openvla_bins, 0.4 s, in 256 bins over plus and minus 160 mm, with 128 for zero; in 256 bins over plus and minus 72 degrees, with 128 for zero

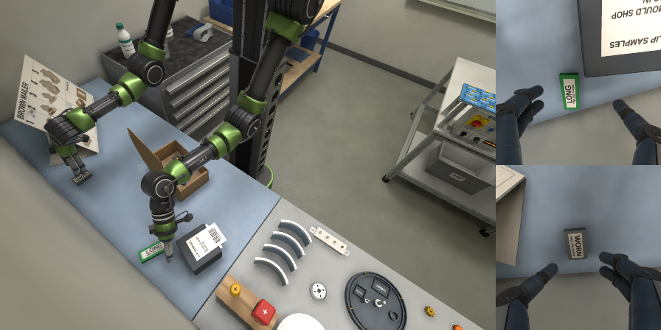R -685 10 888, -21 70 68, 81 52 -28, 58, tips 0 -38 146, 12 37 147, -12 37 147. L -273 250 739, -27 63 73, 42 76 -50, 99, tips 0 59 145, 12 -58 147, -12 -57 147. Base. Camera 1711, 7 -57 -82

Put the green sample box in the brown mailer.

128 128 128 128 128 128 119 128 128 128 128 128 128 128 128 128 107 133 132 129 124 123 203 128 128 128 128 128 128 128 128 128 128 128 128
